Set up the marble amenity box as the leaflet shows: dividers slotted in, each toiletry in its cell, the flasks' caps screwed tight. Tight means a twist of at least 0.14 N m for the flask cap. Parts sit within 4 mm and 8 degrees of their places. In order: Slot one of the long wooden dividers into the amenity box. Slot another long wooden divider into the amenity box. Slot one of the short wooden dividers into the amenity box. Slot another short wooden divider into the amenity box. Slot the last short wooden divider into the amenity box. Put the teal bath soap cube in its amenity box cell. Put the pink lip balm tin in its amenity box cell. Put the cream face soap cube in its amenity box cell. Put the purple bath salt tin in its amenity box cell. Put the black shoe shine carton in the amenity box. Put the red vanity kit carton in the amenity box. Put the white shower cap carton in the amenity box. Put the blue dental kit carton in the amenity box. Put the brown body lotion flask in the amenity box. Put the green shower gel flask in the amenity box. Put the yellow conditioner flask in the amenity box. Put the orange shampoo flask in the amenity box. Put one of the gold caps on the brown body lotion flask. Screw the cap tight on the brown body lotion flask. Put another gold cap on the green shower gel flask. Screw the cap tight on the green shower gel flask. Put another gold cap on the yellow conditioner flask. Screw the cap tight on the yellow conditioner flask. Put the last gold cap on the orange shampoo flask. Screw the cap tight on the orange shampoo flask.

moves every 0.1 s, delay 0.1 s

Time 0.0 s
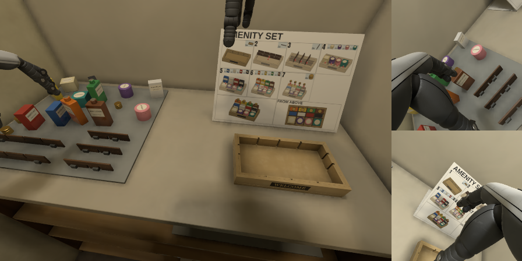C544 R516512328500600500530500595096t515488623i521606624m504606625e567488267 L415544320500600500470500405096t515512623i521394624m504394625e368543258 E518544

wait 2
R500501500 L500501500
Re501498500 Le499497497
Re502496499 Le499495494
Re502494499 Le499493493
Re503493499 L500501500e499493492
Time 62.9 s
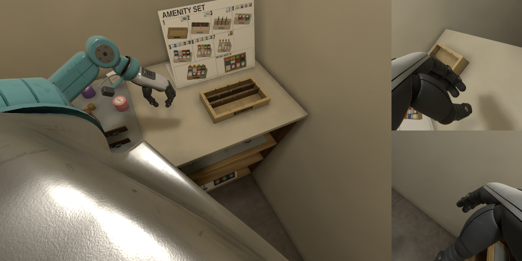C558 R577679201500600500593500537096t515488623i521606624m504606625e509585160 L469605345503600501400503492021t516471624i524435625m507435625e397574294 E540558

L480505483500520500500
L480505483500520501500
L479505482500520502500
L479505482500520501500
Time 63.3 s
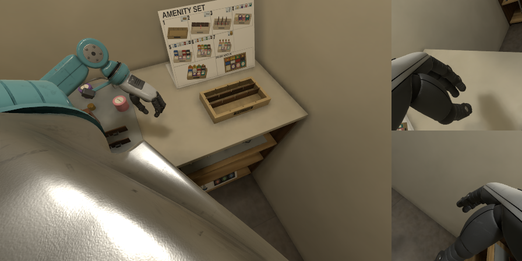C558 R577679201500600500593500537096t515488623i521606624m504606625e509585160 L460607338502600500402502521021t516471624i524435625m507435625e394572291 E540558

L480506482499520501500
L480506482499520501500
L480505482500521501500
L480505482500520501500
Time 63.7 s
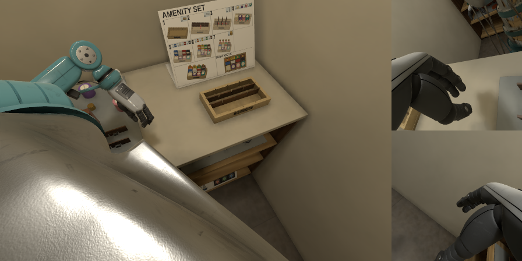C558 R577679201500600500593500537096t515488623i521606624m504606625e509585160 L452610330502600500412502548021t516471624i524435625m507435625e392570288 E540558

L480505483500520501500
L480505482500520501500
L479505482500520501500
L479506481500520501500
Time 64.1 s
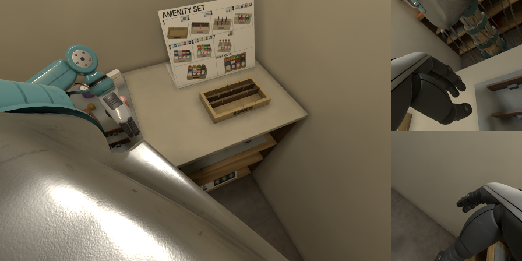C558 R577679201500600500593500537096t515488623i521606624m504606625e509585160 L443612323501600500430500572021t516471624i524435625m507435625e389567285 E540558

L476506479500520501500
L473507476500520501500
L468509472500516501500
L467510470500511500500
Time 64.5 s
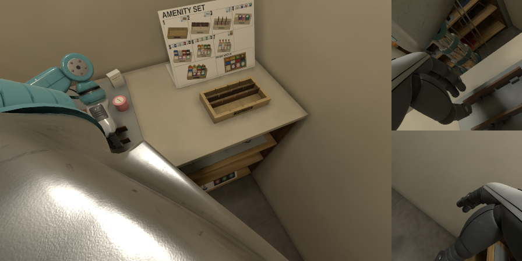C558 R577679201500600500593500537096t515488623i521606624m504606625e509585160 L433614313500600501453500588021t516471624i524435625m507435625e387564276 E540558

L474510477500506500500
L484510486
L493507495
hold
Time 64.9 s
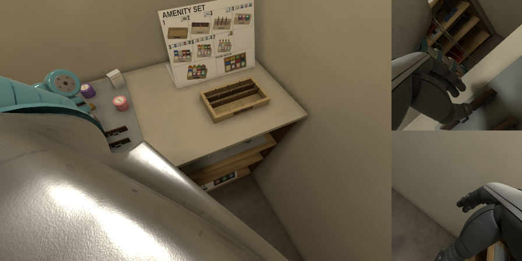C558 R577679201500600500593500537096t515488623i521606624m504606625e509585160 L424619305501600501460500592021t516471624i524435625m507435625e386562267 E540558

L500500500
hold
hold
L500505500t500495500i500505500m500505500
L500510500
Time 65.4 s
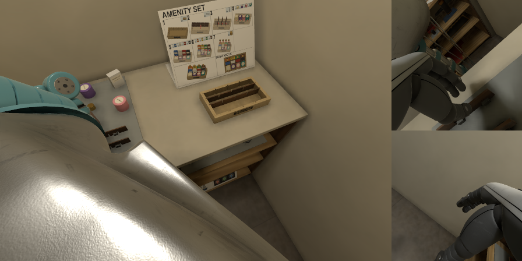C558 R577679201500600500593500537096t515488623i521606624m504606625e509585160 L423619305500600500460500592021t516471624i524435625m507435625e386562268 E540558

L499514499499500500500i500505500m500506500
L500516499t499497500i500505500m500506500
L500514500t499497500i500505500m500506500
L500510500t500497501i500506500m500506500
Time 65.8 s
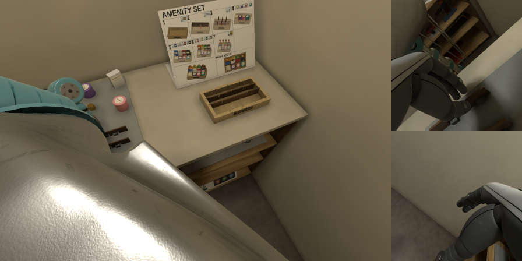C558 R577679201500600500593500537096t515488623i521606624m504606625e509585160 L423625305500600499460501592008t515466624i524442626m507443626e387563268 E540558

L500506500t500496501i500506500m500505500
Lt500495500i500505500m499501500
Lt500496499i500503499m499502499
Lt501492497i499504498m499505497
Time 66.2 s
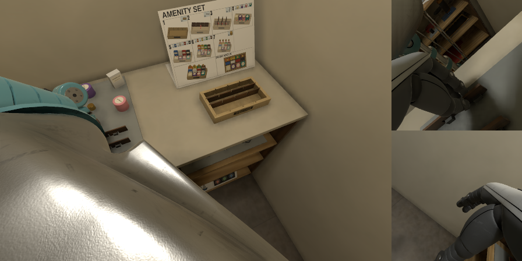C558 R577679202500600500593500537096t515488623i521606624m504606625e509585161 L423627305500600500460500592001t515463625i524447626m506447626e387564268 E540558

Lt501486495i498507497m499508496
Lt502482493i497509496m499510495
hold
hold
